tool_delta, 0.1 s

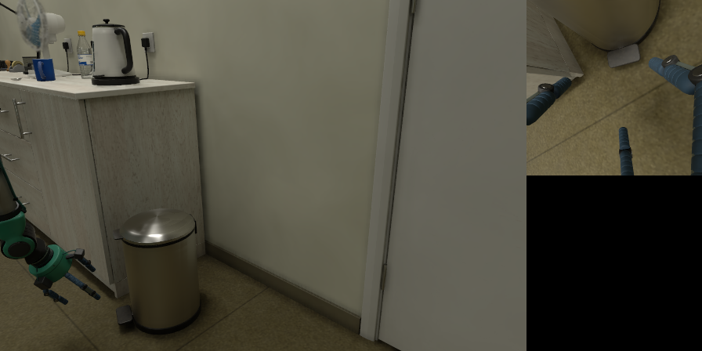R -589 741 1032, 30 86 42, 81 0 -59, 128. Camera 924, 0 32 95, 100 1 0

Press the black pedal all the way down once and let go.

done
